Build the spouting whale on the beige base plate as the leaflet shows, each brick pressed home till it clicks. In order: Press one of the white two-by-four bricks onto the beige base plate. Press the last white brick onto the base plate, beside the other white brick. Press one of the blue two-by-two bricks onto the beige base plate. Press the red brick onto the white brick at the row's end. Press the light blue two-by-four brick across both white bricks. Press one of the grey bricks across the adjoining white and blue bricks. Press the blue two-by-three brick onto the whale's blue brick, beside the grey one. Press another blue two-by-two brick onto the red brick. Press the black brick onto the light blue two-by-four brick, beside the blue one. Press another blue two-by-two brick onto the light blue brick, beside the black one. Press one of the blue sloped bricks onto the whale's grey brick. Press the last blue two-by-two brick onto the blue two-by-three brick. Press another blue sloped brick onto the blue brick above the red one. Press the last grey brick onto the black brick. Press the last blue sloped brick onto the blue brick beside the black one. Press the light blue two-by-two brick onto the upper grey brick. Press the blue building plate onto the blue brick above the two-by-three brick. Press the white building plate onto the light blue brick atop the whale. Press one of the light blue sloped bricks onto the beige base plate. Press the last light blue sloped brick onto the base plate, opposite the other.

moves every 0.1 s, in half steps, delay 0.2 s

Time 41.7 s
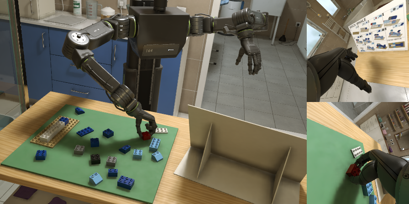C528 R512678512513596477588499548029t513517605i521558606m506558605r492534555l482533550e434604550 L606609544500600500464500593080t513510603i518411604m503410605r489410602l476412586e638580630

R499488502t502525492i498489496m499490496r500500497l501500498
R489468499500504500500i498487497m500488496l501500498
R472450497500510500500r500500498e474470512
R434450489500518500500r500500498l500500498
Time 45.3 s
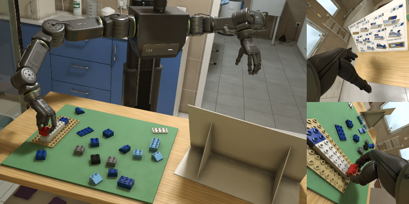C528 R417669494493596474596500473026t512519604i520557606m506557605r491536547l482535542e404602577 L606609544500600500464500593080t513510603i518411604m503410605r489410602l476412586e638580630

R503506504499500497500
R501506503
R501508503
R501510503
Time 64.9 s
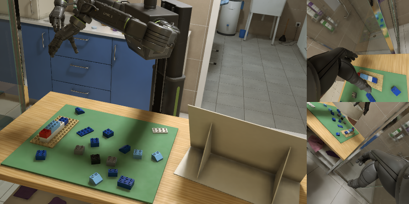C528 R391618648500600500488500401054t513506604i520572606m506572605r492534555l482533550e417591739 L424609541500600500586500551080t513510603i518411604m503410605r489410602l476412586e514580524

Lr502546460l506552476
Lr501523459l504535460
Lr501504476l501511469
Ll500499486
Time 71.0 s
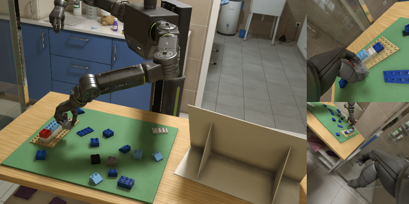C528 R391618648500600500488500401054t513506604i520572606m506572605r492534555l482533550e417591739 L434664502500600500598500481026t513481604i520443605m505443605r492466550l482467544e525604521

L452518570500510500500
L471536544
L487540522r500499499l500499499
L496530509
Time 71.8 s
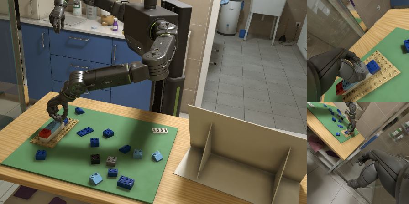C528 R391618648500600500488500401054t513506604i520572606m506572605r492534555l482533550e417591739 L423668517500600500596500474026t513481604i520443605m505443605r492465547l482465543e516606522

L501500498501500503500
L498504495
L499504493
L500506496502500501500
L501506498
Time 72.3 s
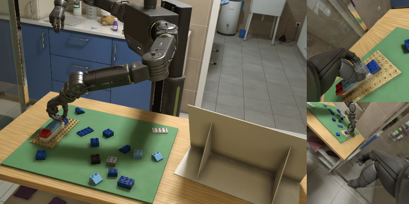C528 R391618648500600500488500401054t513506604i520572606m506572605r492534555l482533550e417591739 L423669517499600501596501474026t513481604i520443605m505443605r492465547l482465543e516607522

L502508501
L502510501
L502514501
L502518501
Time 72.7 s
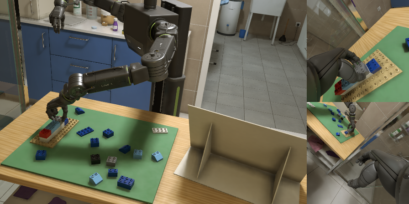C528 R391618648500600500488500401054t513506604i520572606m506572605r492534555l482533550e417591739 L422670516499600501596501474026t513481604i520443605m505443605r492465547l482465543e515608522

L502522501
hold
hold
L502508501
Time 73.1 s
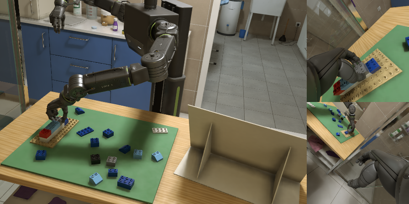C528 R391618648500600500488500401054t513506604i520572606m506572605r492534555l482533550e417591739 L422671516499600501596501474026t513481604i520443605m505443605r492465547l482465543e515609522

L502502501
L502500501
hold
hold
hold
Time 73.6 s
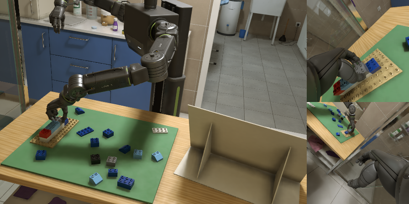C528 R391618648500600500488500401054t513506604i520572606m506572605r492534555l482533550e417591739 L422671516499600501596501474026t513482604i520443605m505443605r492465547l482465543e515609522

L502500501t501487497i499506498m500505498
Lt500501500i500501500m500501500
L502498501i500499500m500499500
L504492502t500501500i500498500m500498500e498490499
L507470499500496500500t500501500i500498500m500498500
L513446491500490500500t500502500i500497500m500497500
L536442469500478500500t500507500i500491500m500492500r500501503l500500502
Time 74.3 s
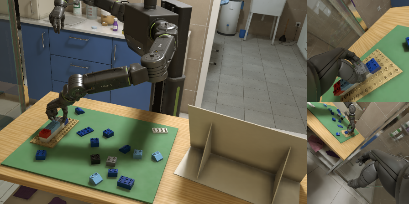C528 R391618648500600500488500401054t513506604i520572606m506572605r492534555l482533550e417591739 L422671516499600501596501474030t513484605i520441605m505441605r492465547l482465543e515608522

L563454442500464500500t500510500i500487500m500488500l500501503
L583474423500456500500t500508500i500490500r500502504l500502505
L594490415500450500500t500504500r500501505
L598498410500450500500l500500502e580486500
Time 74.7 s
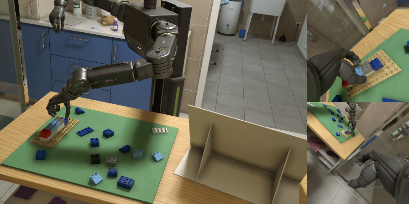C528 R391618648500600500488500401054t513506604i520572606m506572605r492534555l482533550e417591739 L427664512499600501599501483044t513490605i520433606m505433605r492466549l482465544e521604521

L598502410498448499500l501500501
L598504410498448499500r500499502l501500502
L597504410498448499500
L598504410500448500500
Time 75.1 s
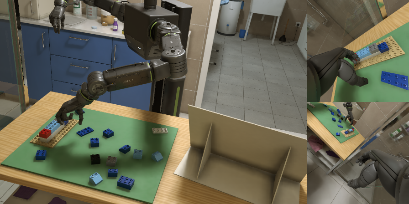C528 R391618648500600500488500401054t513506604i520572606m506572605r492534555l482533550e417591739 L439662500499600501600501507053t513494605i520428606m505428605r492467554l482467548e534601521

L598504410500448500500
L599504409500448500500
L597504408499448497500
L597504410499448497500
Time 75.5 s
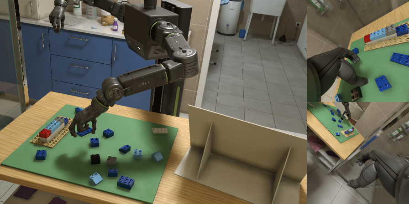C528 R391618648500600500488500401054t513506604i520572606m506572605r492534555l482533550e417592739 L455663485499600501594501535053t513494605i520428606m505428605r492466556l482467550e544601522

L597504410498448499500
L598504410498448499500
L598502410498448499500
L598502410498448499500
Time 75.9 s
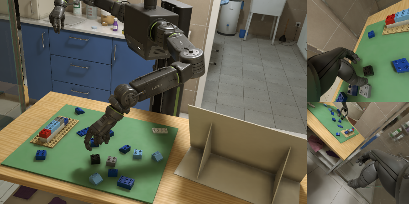C528 R391618648500600500488500401054t513506604i520572606m506572605r492534555l482533550e417592739 L472664468499600501578500563053t513494605i520428606m505428605r492466556l482467550e550602524

L598504410498448499500e497496496
L595508413499450497500
L585512419498454499500
L566520439498462499500
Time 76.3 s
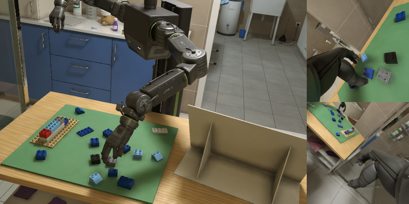C528 R391618648500600500488500401054t513506604i520572606m506572605r492534555l482533550e417591739 L487665454499600500557500582053t513494605i520428606m505428605r492466556l482467550e552602524

L545524460498470499500
L526520479
hold
L504504497
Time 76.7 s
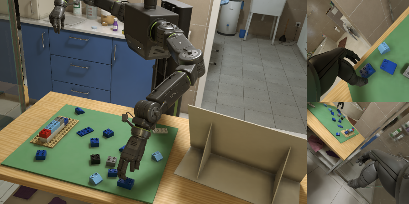C528 R391618648500600500488500401054t513506604i520572606m506572605r492534555l482533550e417591739 L498668443499600500538500592053t513494605i520428606m505428605r492466556l482467550e549602523

hold
hold
hold
L499508502t500497500i500502500m500503500
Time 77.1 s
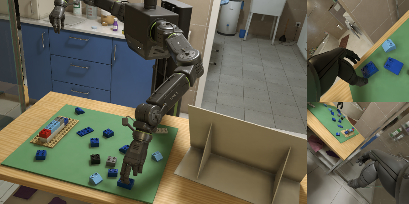C528 R391618648500600500488500401054t513506604i520572606m506572605r492534555l482533550e417591739 L500670441500600500533500594053t513494605i520428606m505428605r492466556l482467550e548603523

L496522503t500495500i500504500m500505500
L496538503
L499546502t500496500i500505500m500505500
L499536502t500496500i500505500m501505500
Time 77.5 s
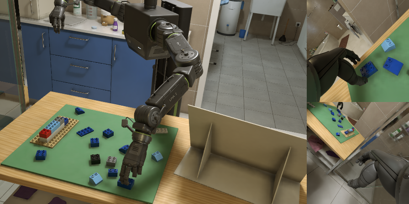C528 R391618648500600500488500401054t513506604i520572606m506572605r492534555l482533550e417591739 L500672441500600500533500594047t513491605i520430606m505431605r492466556l482467550e547603523

Lt500496500i500505500m501505500
Lt500496500i500506500m500505500
Lt500496500i500506500m500505500
L501500503t500496500i500506500m500505500
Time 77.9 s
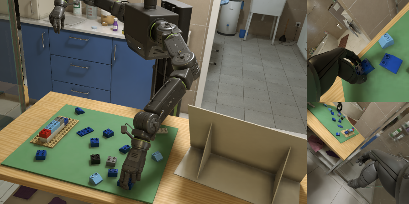C528 R391618648500600500488500401054t513506604i520572606m506572605r492534555l482533550e417591739 L499678441500600500533500594037t513486605i520436606m506437605r492466556l482467550e544605522

Lt500496500i500506500m500505500
Lt499500500m500503500
L501498503t500490498i499505498m500504498r500500499
L501496503t501480495i498509497m499508497r500500497l500500498
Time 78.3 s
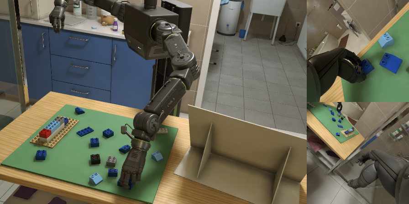C528 R391618648500600500488500401054t513506604i520572606m506572605r492534555l482533550e417591739 L500678441500600500533500594029t513483605i521442606m506442606r492466556l482467550e544606522

L501488503t503472491i498513496m499512495
L496466507500506500500
L488444514500514500500t503473491i498514496m500513495r499500498l501500498
L467432539500528500500r499500498
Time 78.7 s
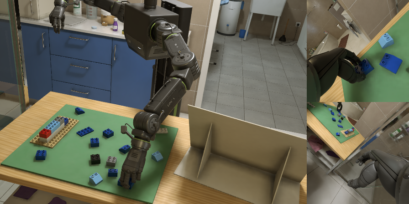C528 R391618648500600500488500401054t513506604i520572606m506572605r492534555l482533550e417591739 L499678441500600500533500594026t512482604i520443605m505443605r492466553l482467548e544606522

L444434568500540500500r500500498l500500498
L424448590500548500500
L411464603500552500500r500500498l500500498
L405478609502554501500
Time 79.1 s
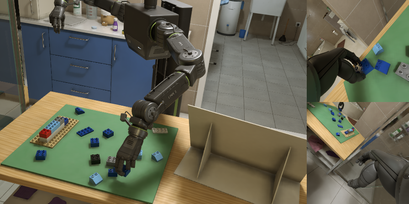C528 R391618648500600500488500401054t513506604i520572606m506572605r492534555l482533550e417591739 L494668447500600500547500588026t513481604i520443605m506443605r492466551l482467546e550603524

L404486611502554501500
L403490613502556501500r500499498l500499499
L403490613502556501500e483494494
L403490613502556501500e474496489
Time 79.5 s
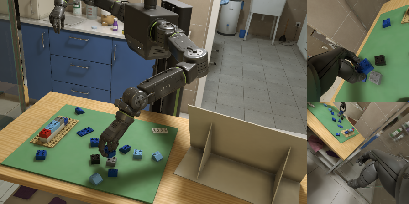C528 R391618648500600500488500401054t513506604i520572606m506572605r492534555l482533550e417591739 L479664464500600499570500571026t513481604i520443605m506443605r492466549l482467544e553601525

L403492613502554501500e466494488
L403492613502554501500r500499499l500499499
L401492614502554501500
L403492613502556501500
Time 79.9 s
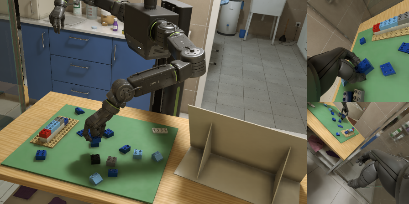C528 R391618648500600500488500401054t513506604i520572606m506572605r492534555l482533550e417591739 L464663481500600499588500547026t513481604i520443605m506443605r492465548l482466544e550601524

L403490613502556501500
L403490613502554501500
L404492611502554501500e420498489
L404492611502554501500
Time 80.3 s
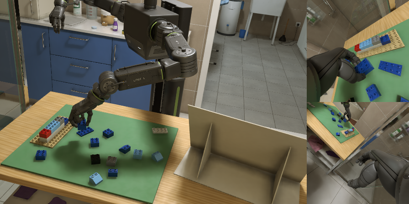C528 R391618648500600500488500401054t513506604i520572606m506572605r492534555l482533550e417591739 L448662499500600500598500519026t513481604i520443605m506443605r492464547l482465543e542601522

L406496607500554500500
L416510597500550500500
L431528580501542503500
L457542555501528503500
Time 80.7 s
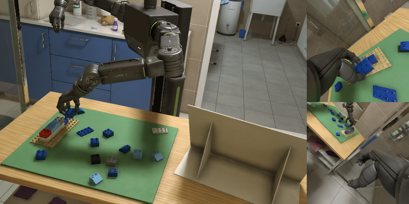C528 R391618648500600500488500401054t513506604i520572606m506572605r492534555l482533550e417591739 L433661516501600500599499489026t513481604i520443605m506443605r492464547l482465543e529601520

L479546530
L494534513
L500520504500502500500
hold
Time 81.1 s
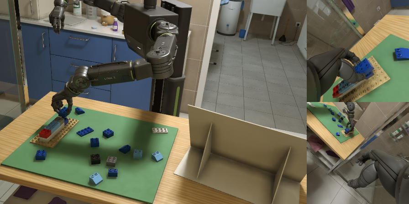C528 R391618648500600500488500401054t513506604i520572606m506572605r492534555l482533550e417591739 L425666524500600500597500474026t513481604i520443605m506443605r492464547l482465543e520604521

hold
hold
hold
hold
hold
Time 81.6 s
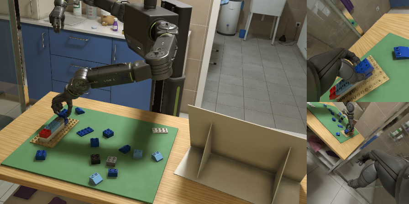C528 R391618648500600500488500401054t513506604i520572606m506572605r492534555l482533550e417591739 L425669524500600500596500474026t513481604i520443605m506443605r492464547l482465543e519605521

L503498499
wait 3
L501502498502502501500
L497504496502504501500
L497506496
L499506497
L501508498499502502500
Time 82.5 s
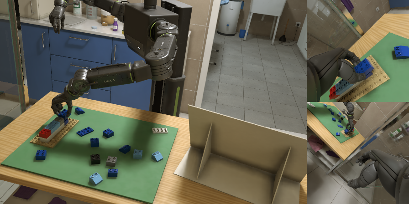C528 R391618648500600500488500401054t513506604i520572606m506572605r492534555l482533550e417591739 L425669524500600501596500473026t513481604i520443605m506443605r492464547l482465543e518606521

L500508500
L502512501
L502514501
L502518501
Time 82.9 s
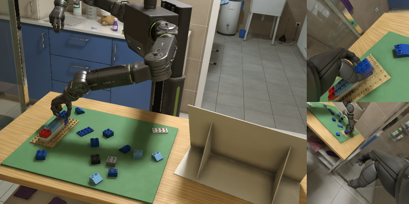C528 R391618648500600500488500401054t513506604i520572606m506572605r492534555l482533550e417591739 L425671524499600501596501472026t513481604i520443605m506443605r492464547l482465543e518607522

L502522501
L502522501
L502516501e493500501
L503508499
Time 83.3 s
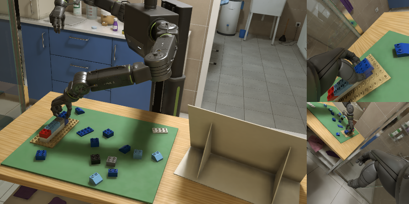C528 R391618648500600500488500401054t513506604i520572606m506572605r492534555l482533550e417591739 L425672524499600500596501472026t513481604i519443605m506443605r492464547l482465543e517607522

L503502499
L503500499
hold
hold
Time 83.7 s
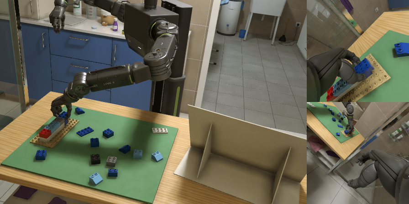C528 R391618648500600500488500401054t513506604i520572606m506572605r492534555l482533550e417591739 L424672524499600500596501471026t513482604i519443605m506443605r492464547l482465543e517607522

hold
Lt501486497i500507498m499507498
L502500501t500501500i500501500m500501500
Li500499500m500499500
L504498502t500501500i499498500m500498500
Lt500501500m500498500
L502492501t500502500i500497500m500498500
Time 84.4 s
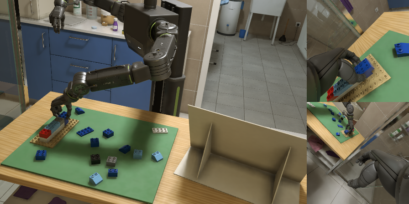C528 R391618648500600500488500401054t513506604i520572606m506572605r492534555l482533550e417591739 L424672524499600500596501471029t513484604i520442605m506442605r492464547l482465543e517606522

L503472499500494500500t500507500i500492500m500492500r500500502l500501502
L501452494503486499500t500510500i500488500m500488500r500501503l501502503
L500446473505466498500i500490500r500502504l501502504
L499452453507446499500r500501504l500501502
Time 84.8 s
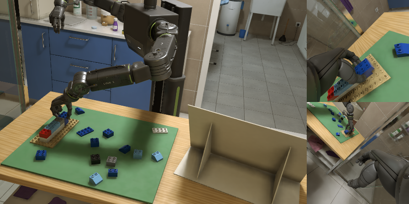C528 R391618648500600500488500401054t513506604i520572606m506572605r492534555l482533550e417591739 L425671524499600501596501472036t513486604i520437606m506438605r492464547l482465543e518606522

L498468432509430500500t500501500r500500503l500500501
L496482422511422501500r500500503l500500501e498478499
L497492416510418503500
L498496414510418503500l500500501
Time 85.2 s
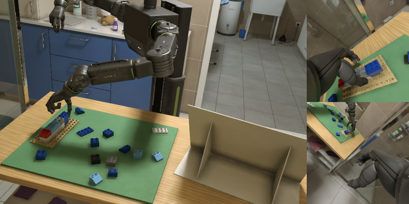C528 R391618648500600500488500401054t513506604i520572606m506572605r492534555l482533550e417591739 L424664519500600503600500491053t513494604i520428606m506428605r492466552l482467547e520602521

L498498414509418504500r500500502l500500501
L498498414507418504500l500500501
L498498414506418505500l500500502
L499500412505418507500
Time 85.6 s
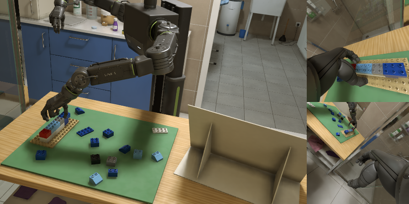C528 R391618648500600500488500401054t513506604i520572606m506572605r492534555l482533550e417591739 L423662504496599510592500540053t513494604i520428606m506428605r492466555l482467548e519600521

L498500414505418507500e461502507
L498502414504418509500e451502509
L498504414504418509500
L499508417502418510500
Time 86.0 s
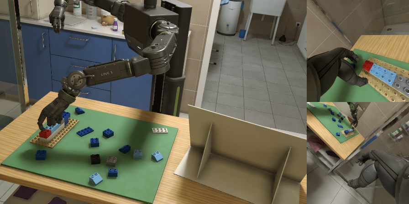C528 R391618648500600500488500401054t513506604i520572606m506572605r492534555l482533550e417591739 L423662490488599511566500575053t513494604i520428606m506428605r492466556l482467550e515600522

L499518421502418510500
L499526426500418509500
L499536444498428508500
L501540462496440507500
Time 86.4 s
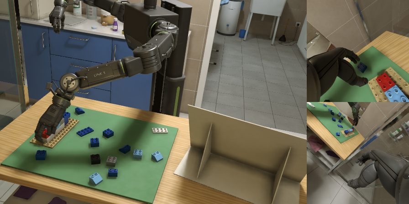C528 R391618648500600500488500401054t513506604i520572606m506572605r492534555l482533550e417591739 L422663478480598507532499595053t513494604i520428606m506428605r492466556l482467550e506602524

L502532483497460505500
hold
hold
hold
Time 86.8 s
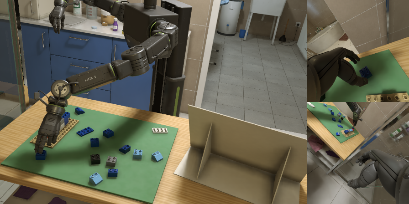C528 R391618648500600500488500401054t513506604i520572606m506572605r492534555l482533550e417591739 L421669469474597498492500600053t513494604i520428606m506428605r492466556l482467550e496607528

hold
hold
L500510500t500495500i500504500m500505500
L497522501
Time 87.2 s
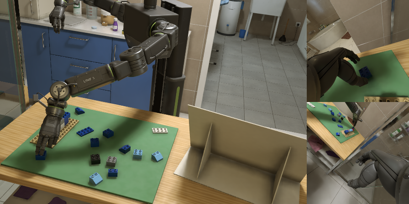C528 R391618648500600500488500401054t513506604i520572606m506572605r492534555l482533550e417591739 L421670468474596497488500599053t513494604i520428606m506428605r492466556l482467550e495608529

L497538501t500495500i500504500m500505500
L499546502t500496500i500504500m500505500
L502538501t500496500i500505500m500505500
Lt500496500i500505500m500505500
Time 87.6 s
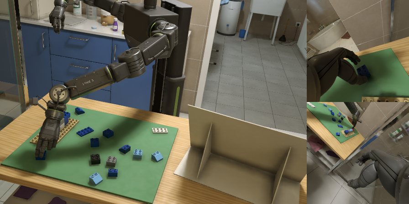C528 R391618648500600500488500401054t513506604i520572606m506572605r492534555l482533550e417591739 L420674468474597497488500599043t513489604i520432606m505433605r492466556l482467550e493610530

Lt500496500i500505500m500505500
Lt500496500i500505500m500505500
Lt500496500i500506500m500505500
Lt500496500i500506500m500505500
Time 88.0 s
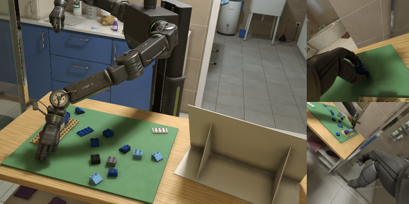C528 R391618648500600500488500401054t513506604i520572606m506572605r492534555l482533550e417591739 L420678468474596497488500599032t513484605i519438606m505440605r492466556l482467550e491613531

Lt500501500i500506500m500500499
Lt500494499i500503499m500503499r500500499
L503496504t501484496i499506498m499507497r500500498l501500498
L503490504t502475493i499509497m499511497r500500497
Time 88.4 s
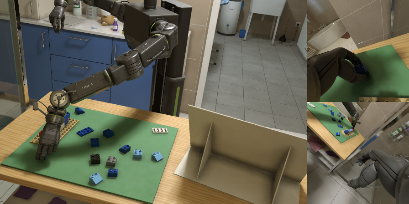C528 R391618648500600500488500401054t513506604i520572606m506572605r492534555l482533550e417591739 L420678468474596497488500599029t513484605i520443606m506442605r492466556l482467550e491613531

L503470504500504500500t502475493i499511497m499511496
L503450508500510500500i499512497m500512496r500500498l500500498e518462482
L499430529500522500500i499513496r500500498e541448471
L495420555500532500500r500500498l500500498
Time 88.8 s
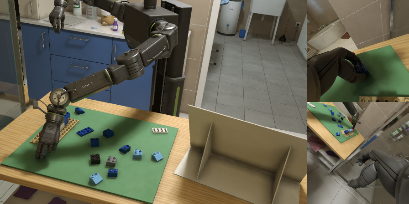C528 R391618648500600500488500401054t513506604i520572606m506572605r492534555l482533550e417591739 L420676468474597497489500599026t513481604i520443605m505443605r492466553l483467548e492612531

L490426582500540500500t502476492i498512496r500500498l501499498
L488440599500542500500
L488462601503540499500t502475492r500500498l500500498
L489484593503536499500
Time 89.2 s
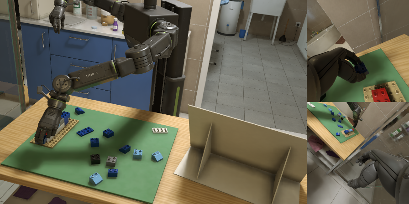C528 R391618648500600500488500401054t513506604i520572606m506572605r492534555l482533550e417591739 L419665477474597501506501600026t513482604i520443605m506443605r492466551l483466545e500603526

L492504565502528501500r499500498l500500499
L496518540502518501500e505504498
L499518520502510501500e496504500
Lr500499499l500499499
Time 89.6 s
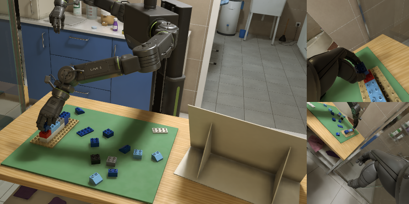C528 R391618648500600500488500401054t513506604i520572606m506572605r492534555l482533550e417591739 L417662490475597506524501597026t513481604i519443605m506443605r492466549l482467544e507600524

hold
hold
hold
hold
L501502503499502497500
